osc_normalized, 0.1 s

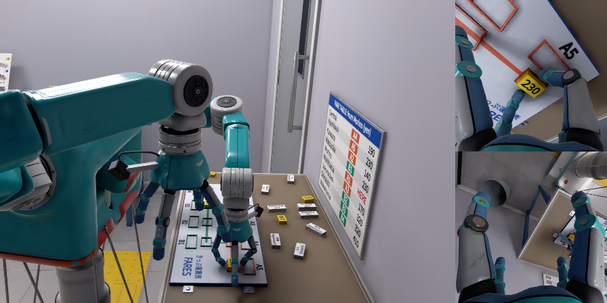R 367 -331 1118, 0 0 -100, 22 98 0, 126, tips 0 -73 123, 72 0 123, 0 72 123, -72 0 123. L 431 -36 846, 0 0 -100, 99 12 0, 34, tips 0 23 122, 93 0 111, 0 -24 124, -91 0 113. Base. Camera 480 -838 1435, -8 93 -35, 99 10 3

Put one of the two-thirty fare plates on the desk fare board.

[0.000, 0.000, 0.000, 0.000, 0.000, 0.000, -1.00, 0.000, 0.000, 0.000, 0.000, 0.000, 0.000, 0.000, 0.000, 0.000, 0.000, 0.000, 0.000, 0.003, 0.002, 0.019, 0.000, 0.000, 0.000, 0.41, 0.000, 0.000, 0.000, 0.007, 0.000, -0.009, 0.000, 0.000, 0.000, 0.000, 0.000, 0.000, 0.000, 0.000, 0.000]
